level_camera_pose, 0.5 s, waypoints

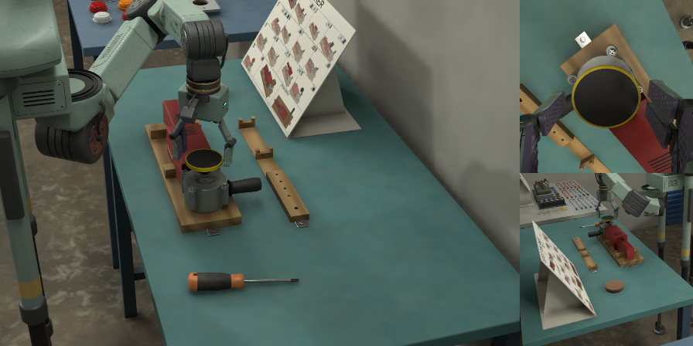R -86 833 1326, 0 100 0, -95 0 32, 88. Base. Camera 974, 2 55 83, 100 -3 0
R479708582500600500405500532088 B500500500

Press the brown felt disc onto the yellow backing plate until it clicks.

R478704602500600500405500531098
